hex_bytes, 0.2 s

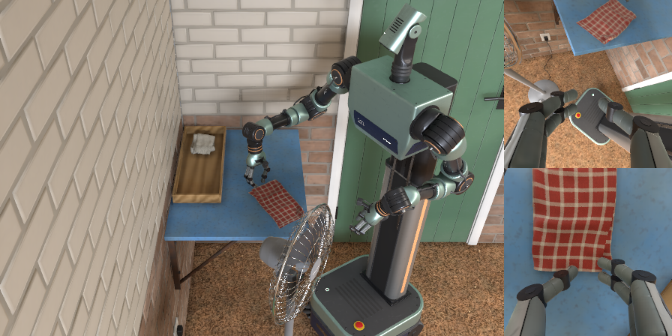R 17 1458 1721, 8 99 -15, -82 -2 -58, 28, tips 0 -23 145, 12 22 146, -12 22 146. L 373 1380 1392, -42 83 38, 40 -20 89, 30, tips 0 24 146, 12 -23 147, -12 -23 147. Base. Camera 2322, 0 63 78, 100 1 0

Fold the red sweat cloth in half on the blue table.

7E47F58897DC8717E0C66800800800800800800800800800800800800800800800C34800800800800800800800800800800800800
